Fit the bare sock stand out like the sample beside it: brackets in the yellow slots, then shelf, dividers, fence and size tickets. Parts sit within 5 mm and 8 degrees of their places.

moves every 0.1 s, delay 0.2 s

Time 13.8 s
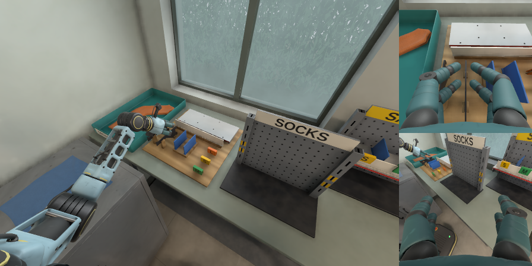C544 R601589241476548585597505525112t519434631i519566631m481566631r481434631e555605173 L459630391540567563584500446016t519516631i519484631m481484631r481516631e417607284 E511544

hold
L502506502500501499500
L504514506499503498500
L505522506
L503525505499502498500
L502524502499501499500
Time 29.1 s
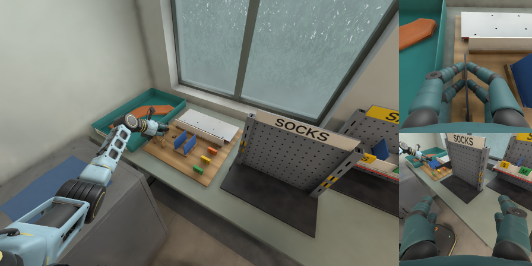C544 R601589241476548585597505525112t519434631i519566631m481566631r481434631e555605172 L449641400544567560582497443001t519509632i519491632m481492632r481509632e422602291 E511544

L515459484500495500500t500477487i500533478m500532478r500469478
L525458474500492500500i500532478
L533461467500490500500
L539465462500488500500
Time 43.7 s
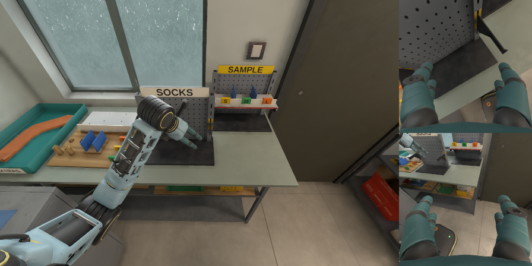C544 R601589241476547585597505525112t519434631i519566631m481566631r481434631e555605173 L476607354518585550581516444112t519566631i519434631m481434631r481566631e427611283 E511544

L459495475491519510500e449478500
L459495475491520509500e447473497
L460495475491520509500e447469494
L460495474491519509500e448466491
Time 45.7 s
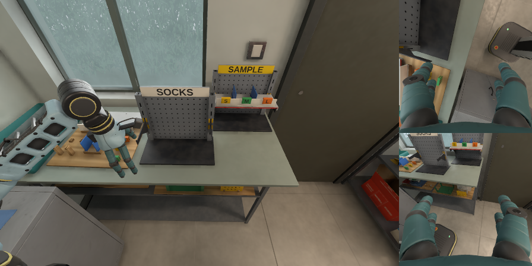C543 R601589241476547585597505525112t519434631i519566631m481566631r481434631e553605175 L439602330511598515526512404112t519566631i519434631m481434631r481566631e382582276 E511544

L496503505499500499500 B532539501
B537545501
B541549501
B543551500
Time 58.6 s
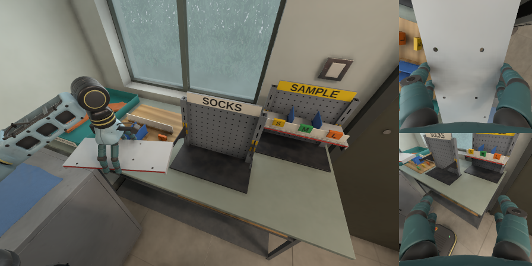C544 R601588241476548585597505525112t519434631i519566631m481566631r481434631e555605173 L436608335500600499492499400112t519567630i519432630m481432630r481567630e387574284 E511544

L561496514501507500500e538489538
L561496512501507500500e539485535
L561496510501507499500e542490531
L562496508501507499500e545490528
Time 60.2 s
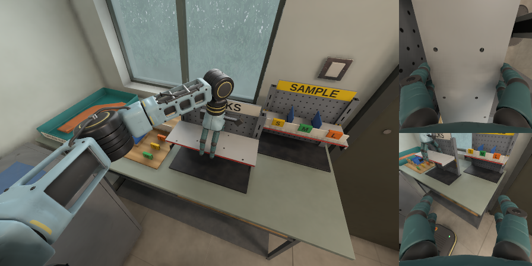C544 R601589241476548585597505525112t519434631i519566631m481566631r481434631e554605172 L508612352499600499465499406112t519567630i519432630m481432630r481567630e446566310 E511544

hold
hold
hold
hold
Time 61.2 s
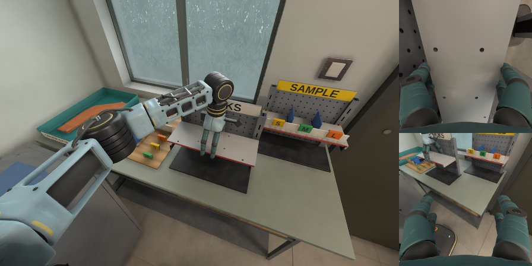C544 R601589241476548585597505525112t519434631i519566631m481566631r481434631e555605172 L508614353499600500465500406112t519567630i519432630m481432630r481567630e446567310 E511544

L499501500501500499500
L499503501
L499505501
L499505501
L500505501501500500500
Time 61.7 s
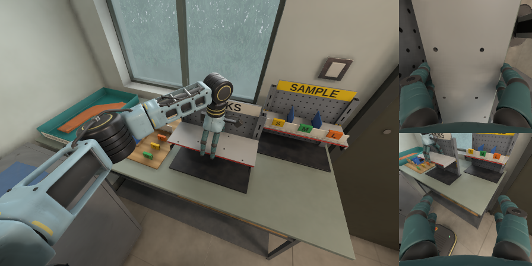C544 R601589241476548585597505525112t519434631i519566631m481566631r481434631e555605172 L508615354500600501465501406112t519567630i519432630m481432630r481567630e445567310 E511544

L499505500
L499504499
L499504499
L499504499
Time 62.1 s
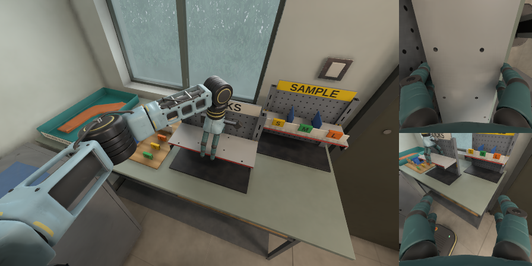C544 R601589241476548585597505525112t519434631i519566631m481566631r481434631e554605172 L509617354500600501465501406112t519567630i519432630m481432630r481567630e445568310 E511544

L499503499
L499501499
hold
hold
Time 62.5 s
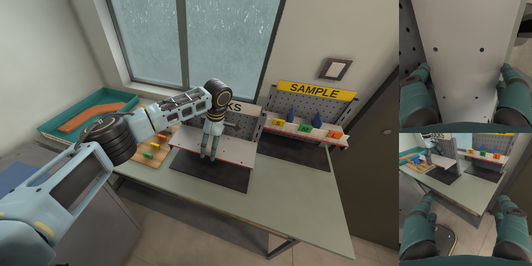C544 R601589241476548585597505525112t519434631i519566631m481566631r481434631e555605172 L509619354500600501465501406112t519567630i519432630m481432630r481567630e446569310 E511544

L499500499t500490503i500515505m500513504r500488504
Lt500499500i500501500m500501500r500499500
Lt500502500i500498500m500498499r500502500
Lt500504499i500497499m500496498r500504499
Lt500505498i500496498m500495497r500505498
Lt500503499m500493496r500503499
L499499500501500499500t500500499i500497498m500492495r500500499
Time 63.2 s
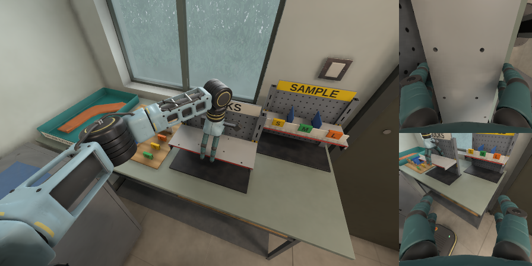C544 R601589241476548585597505525112t519434631i519566631m481566631r481434631e555605173 L509619354500600501465501406112t519572628i519430629m481430628r481572628e446569310 E511544

L499497499504500498500t500498501m500491495r500499501
L499494499508500497500m500490495
L498492498511500496500m500489494
L498491498513500495500m500488493r500499500
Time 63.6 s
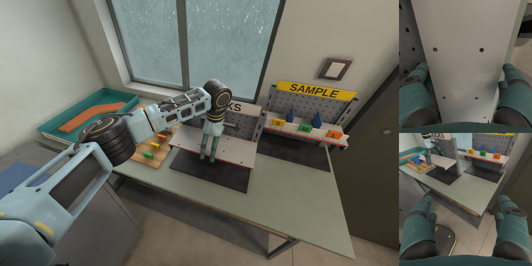C544 R601589241476548585597505525112t519434631i519566631m481566631r481434631e555605173 L509618354501600505465505406112t519571628i519429628m481429627r481572628e444569311 E511544

L497490497515500494500i500499500m500488493e472498500
L497489497517500494500i500501501m500488493
L497488496518500493500m500488493
L497488495518500493500
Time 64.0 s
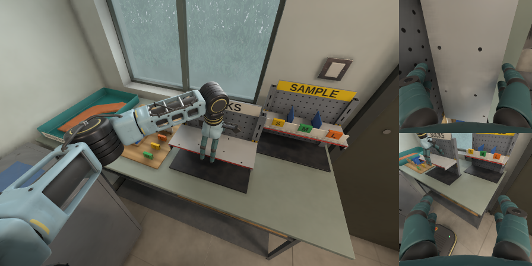C544 R601589241476547585597505525112t519434631i519566631m481566631r481434631e555605173 L508615354507597522466523409112t519571629i519428628m481425625r481571628e435570311 E511544

L498489495516500493500
L499492497513500495500
L500495499509500496500m500506504
L500497502506500498500m500512508
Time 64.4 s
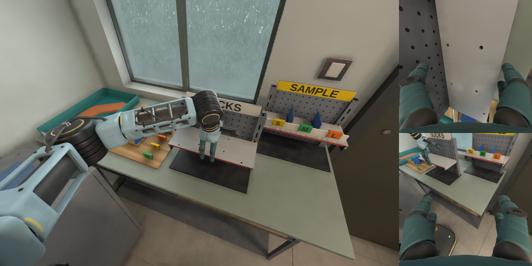C544 R601589241476548585597505525112t519434631i519566631m481566631r481434631e555605173 L508612353515590540469543415112t519571629i519429628m481416620r481571628e427570309 E511544

L500497502504500499500t500497501i500502501m500503502r500499501
L499495499504500499500t500493503i500507503m500500499r500493503
L497489493t500493503i500508503m500499499r500492503
L494480486504500498500
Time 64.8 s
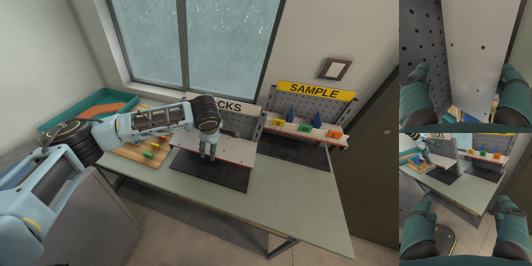C544 R601589241476548585597505525112t519434631i519566631m481566631r481434631e555605173 L508610353516587546470549418112t519570629i519431629m481422624r481570629e426570309 E511544

L491470480507500497500t500496502m500501500r500496502
L491466478508500497500t500505497i500494497m500507504r500505498
L492469480508500497500i500493497m500507505
L494477486506500498500
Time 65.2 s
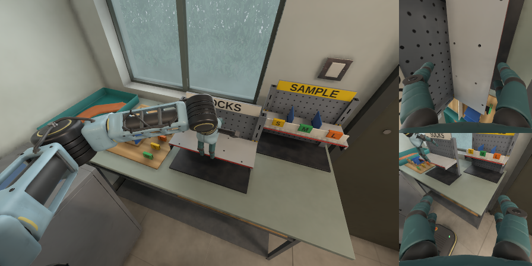C544 R601589241476548585597505525112t519434631i519566631m481566631r481434631e555605172 L506602348519583552471556422112t519566631i519435631m481423624r481565631e421568308 E511544

L497488492t500502499m500503502
hold
hold
L499499500i500499500
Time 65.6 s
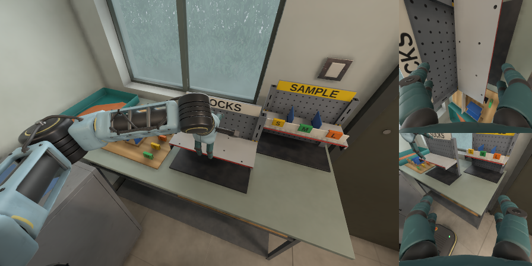C544 R601589241476548585597505525112t519434631i519566631m481566631r481434631e555605173 L505596345520580557472560425112t519571628i519430628m481429628r481570629e419567308 E511544

hold
L496499500500499499500t500491503i500509503m500511503r500490503
L490498503499496497500t500490503i500512503m500512503r500489503
L481496508498493493500i500511502m500509502e482498494
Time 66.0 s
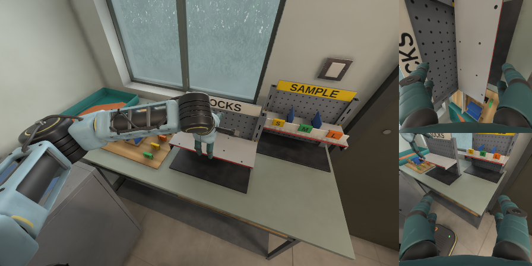C544 R601589241476548585597505525112t519434631i519566631m481566631r481434631e555605173 L505596345520580556473560425112t519569629i519431629m481431629r481568629e419567308 E511544

L470494513498489489500t500486501i500514501m500513501r500487501
L462493517498487487500t500487500i500512500m500512500r500488500
L457493519497485485500t500489500i500511500m500511500r500489500
L456492520497484485500t500489500i500511500m500511500r500490500
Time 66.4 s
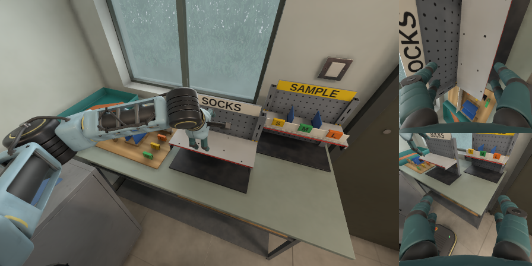C544 R601588241476547585597505525112t519434631i519566631m481566631r481434631e555605172 L497594349523579557488560421089t519552631i519447631m481447631r481553632e410567305 E511544

L456492520497483484500t500488500i500511500m500511500r500489500
L456493520497483485500t500489500i500511500m500511500r500490500
L456496520497483485500t500489500i500511500m500511500r500490500
L456499520497483485500t500488500i500512500m500512500r500489500
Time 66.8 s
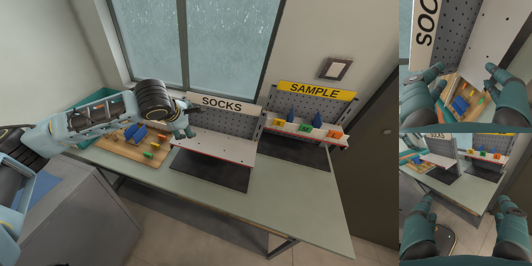C544 R601588241476548585597505525112t519434631i519566631m481566631r481434631e555605173 L482592356526577559515557419063t519538631i519459631m481459631r481541632e398567297 E511544

L456502520497484484500t500488500i500512500m500512500r500489500e472495474
L456506520497484484500t500488500i500512500m500512500r500488500
L456511520497484484500t500489500i500513500m500513500r500487500
L456514520497483485500t500494500i500508500m500508500r500487500
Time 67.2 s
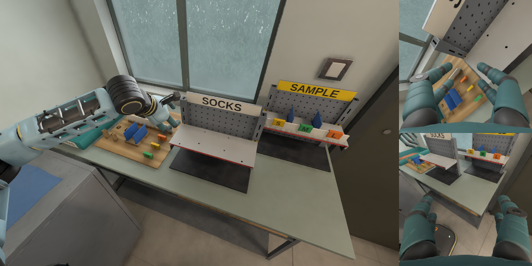C544 R601588241476548585597505525112t519434631i519566631m481566631r481434631e555605173 L466592364529574561541548423035t519524631i519473632m481473632r481529632e389567288 E511544

L457518520497483485500t500496499i500506499m500506499r500493499
L457521520497483485500t500497499i500504499m500504499r500496499
L457525520497483484500t500494498i500508497m500508497r500493497
L456528520497483484500t500499500i500502499m500502499r500497499
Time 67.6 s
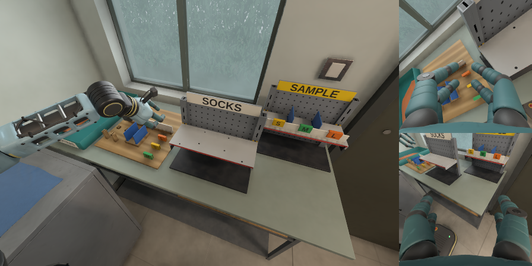C544 R601589241476548585597505525112t519434631i519566631m481566631r481434631e555605173 L451598371530571564564535431019t519517631i519482631m481481631r481518631e383567281 E511544

L456531520497483484500t500497499i500506498m500506498r500493498
L456532520498484485500t500503501i500498501m500498501r500502501
L457533520498484485500
L459534520498484486500i500497502m500497502
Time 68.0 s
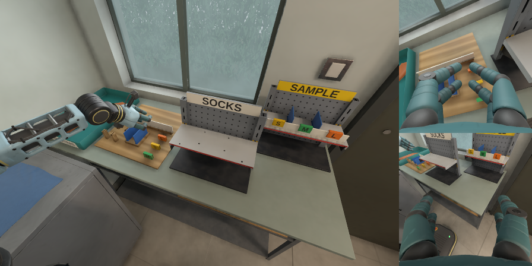C544 R601588241476548585597505525112t519434631i519566631m481566631r481434631e555605173 L436609378530567567581519445011t519514630i519487629m481486629r481513630e380567276 E511544

L464536520497485487500
L472536518498488490500
L483532513499492493500
L493523508
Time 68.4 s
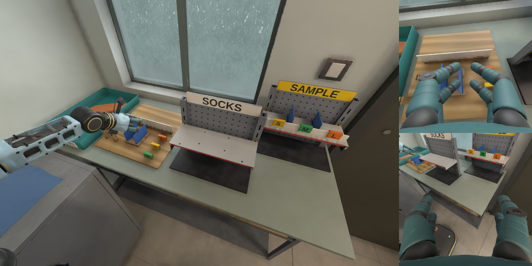C544 R601588241476548585597505525112t519434631i519566631m481566631r481434631e555605173 L423621385529565570592503460017t519516631i519483631m481483631r481516631e381571276 E511544

L499513503
hold
hold
L501499499
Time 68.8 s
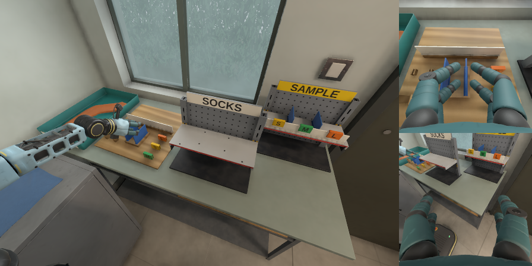C544 R601588241476548585597505525112t519434631i519566631m481566631r481434631e555605173 L421627388528564571593500463017t519517631i519483631m481483631r481516631e383574278 E511544

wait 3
L502499500
hold
L502499500
hold
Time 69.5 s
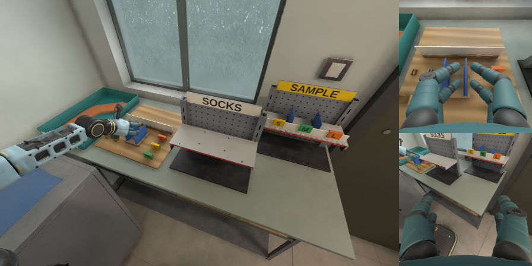C544 R601588241476548585597505525112t519434631i519566631m481566631r481434631e555605173 L421627388528564571593500463017t519517631i519483631m481483631r481516631e383574278 E511544

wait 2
L502507503
L503515506e508507510
L504523507499500500500e510509511
L503526506
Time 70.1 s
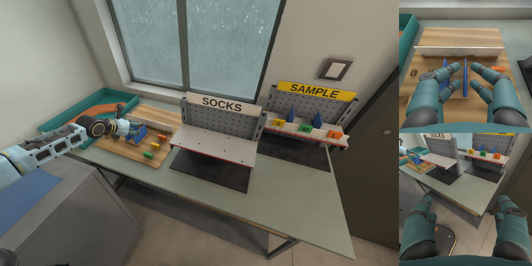C544 R601588241476548585597505525112t519434631i519566631m481566631r481434631e555605173 L422629389528564571593500463017t519517631i519483631m481483631r481516631e384575279 E511544

L502526503
L501522501
L500514499
hold
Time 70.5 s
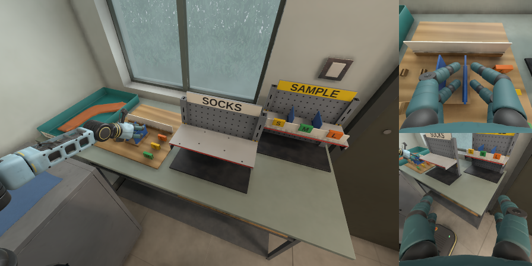C544 R601588241476548585597505525112t519434631i519566631m481566631r481434631e555605172 L423637391528565571593500463017t519517631i519483631m481483631r481516631e387578282 E511544

hold
hold
Lt500495500i500506500m500506500r500496500
hold
Lt500495500i500506500m500506500r500496500
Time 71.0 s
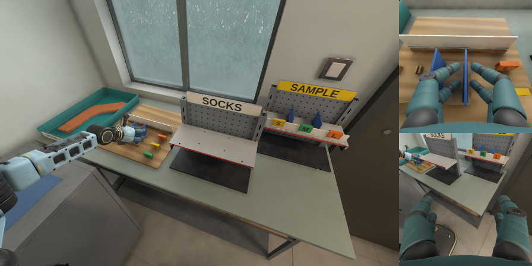C544 R601588241476548585597505525112t519434631i519566631m481566631r481434631e555605173 L422640391528565571593500463016t519516631i519484631m481483631r481516631e388579282 E511544

Lt500495500i500506500m500506500r500496500
Lt500495500i500506500m500506500r500496500
Lt500495500i500506500m500506500r500496500
Lt500501500i500501500m500501500r500496501
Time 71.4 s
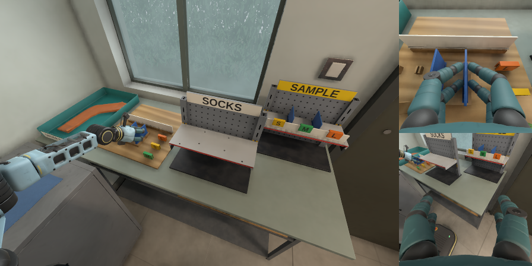C544 R601588241476548585597505525112t519434631i519566631m481566631r481434631e555605173 L422640391528565571593500463002t519510631i519491631m481491631r481511631e388579282 E511544

Lt500495498i500508497m500508497r500494498
Lt500486493i500521489m500520489r500482491
Lt500479488i500531479m500531479r500472481
L501498499t500477486i500533476m500533476r500469478
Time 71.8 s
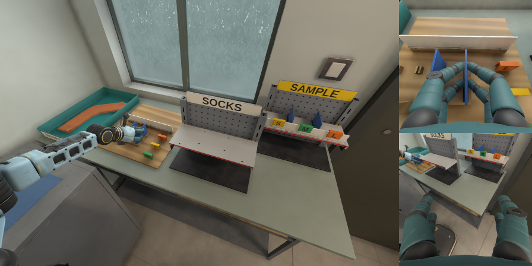C544 R601588241476548585597505525112t519434631i519566631m481566631r481434631e555605173 L422640391528565571593500463000t519509631i519493632m481493632r481509631e388579282 E511544

L501489499t500478487m500532477r500470479
L502478498
L509465494t500479488
L518457488
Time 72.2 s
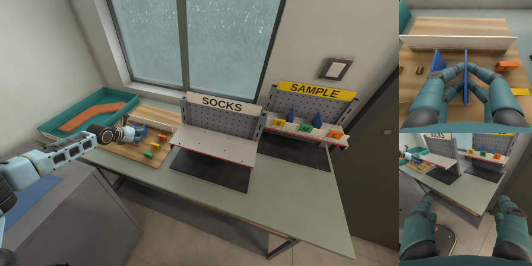C544 R601588241476548585597505525112t519434631i519566631m481566631r481434631e555605172 L423638391528565571593500463000t519507630i519494631m481494631r481508630e387578282 E511544

L530454481
L538455476
L544458473
L547461471501499500500
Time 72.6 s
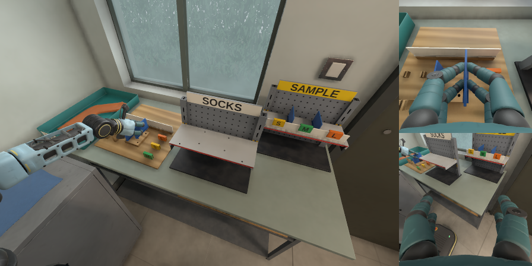C544 R601588241476548585597505525112t519434631i519566631m481566631r481434631e555605173 L429624387528565571593500463000t519507630i519494631m481494631r481508630e383573279 E511544

L549462471
L549462471
L550463471e507498511
L552465471e511500516
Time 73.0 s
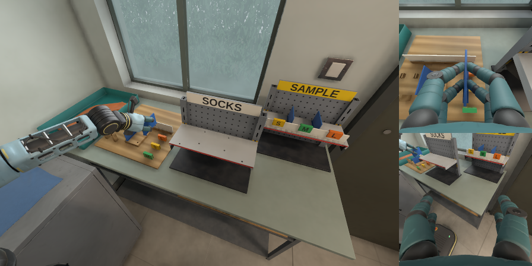C544 R601588241476548585597505525112t519434631i519566631m481566631r481434631e555605173 L445611377527564572593501464000t519507630i519494631m481494631r481508630e383571279 E511544

L554470471e517504521
L556474472500500500500e522509525
L558478473e530511530
L560482474500499500500e537512533
